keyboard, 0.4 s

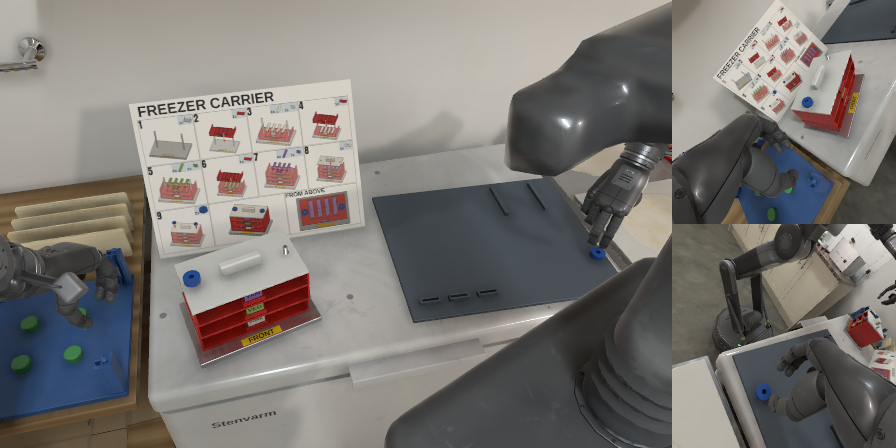R 509 706 709, -1 100 -1, -69 -1 -72, 36, tips 15 21 124, 24 73 126, 6 72 125, -10 40 66, -21 39 59. L -332 589 448, 0 100 0, -24 0 -97, 31, tips 15 -24 124, 23 -70 125, 6 -70 125, -10 -40 66, -21 -39 60. Base. Camera 782, 0 69 72, 100 0 0

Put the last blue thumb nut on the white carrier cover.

R> d5 f16 w1
